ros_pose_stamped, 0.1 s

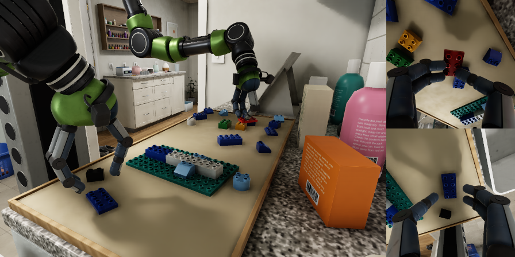R 495 -260 68, 0 0 -100, -33 -94 0, 44, tips 0 -31 145, 12 30 147, -12 30 147. L 611 172 73, 0 0 -100, 66 -75 0, 14, tips 0 16 129, 12 -15 130, -12 -16 131. Base. Camera 793 -477 251, -46 84 -30, 88 48 0
right_pose: {position: {x: 0.4948, y: -0.2603, z: 0.0683}, orientation: {x: -0.986, y: 0.167, z: 0.003, w: 0.000}}
right_gripper: {position: 0.0436}
right_thumb: {thumb_x: 0.0000, thumb_y: -0.0309, thumb_z: 0.1453}
right_index: {index_x: 0.0115, index_y: 0.0300, index_z: 0.1468}
right_middle: {middle_x: -0.0115, middle_y: 0.0297, middle_z: 0.1467}
left_pose: {position: {x: 0.6112, y: 0.1723, z: 0.0730}, orientation: {x: 0.936, y: 0.353, z: 0.002, w: 0.000}}
left_gripper: {position: 0.0144}
left_thumb: {thumb_x: 0.0000, thumb_y: 0.0159, thumb_z: 0.1291}
left_index: {index_x: 0.0115, index_y: -0.0155, index_z: 0.1304}
left_middle: {middle_x: -0.0115, middle_y: -0.0158, middle_z: 0.1310}
base: {forward: 0.0000, left: 0.0000, turn_left: 0.000}

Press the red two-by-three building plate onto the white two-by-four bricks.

right_pose: {position: {x: 0.4947, y: -0.2603, z: 0.0683}, orientation: {x: -0.986, y: 0.167, z: 0.002, w: 0.001}}
right_gripper: {position: 0.0433}
right_thumb: {thumb_x: 0.0000, thumb_y: -0.0306, thumb_z: 0.1452}
right_index: {index_x: 0.0115, index_y: 0.0297, index_z: 0.1468}
right_middle: {middle_x: -0.0115, middle_y: 0.0293, middle_z: 0.1469}
left_pose: {position: {x: 0.6101, y: 0.0962, z: 0.0774}, orientation: {x: 0.974, y: 0.228, z: 0.001, w: 0.001}}
left_gripper: {position: 0.0000}
left_thumb: {thumb_x: 0.0000, thumb_y: 0.0059, thumb_z: 0.1235}
left_index: {index_x: 0.0115, index_y: -0.0077, index_z: 0.1266}
left_middle: {middle_x: -0.0115, middle_y: -0.0069, middle_z: 0.1270}
base: {forward: 0.0000, left: -0.0001, turn_left: 0.000}
